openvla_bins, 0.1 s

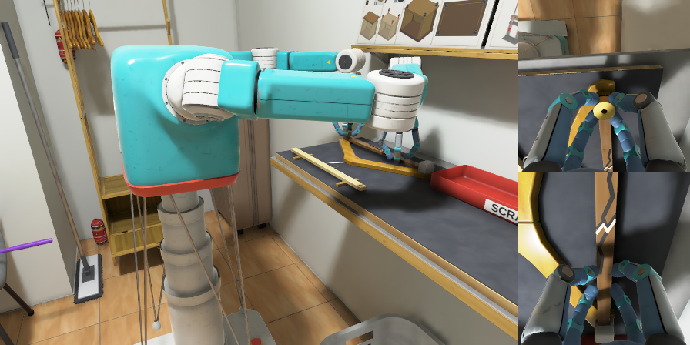R 362 -43 950, 7 93 37, 93 8 -36, 22, tips 0 -16 122, 19 0 122, 0 19 122, -17 0 123. L 277 -125 1133, 5 93 36, 43 -35 83, 20, tips 0 18 122, 17 0 123, 0 -16 123, -17 0 123. Base. Camera 366, -5 -93 -37

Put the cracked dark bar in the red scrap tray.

128 128 128 128 128 128 13 128 128 128 128 128 128 128 128 128 128 128 128 128 126 127 128 127 128 10 128 128 128 128 129 128 128 128 128 128 129 127 128 128 128
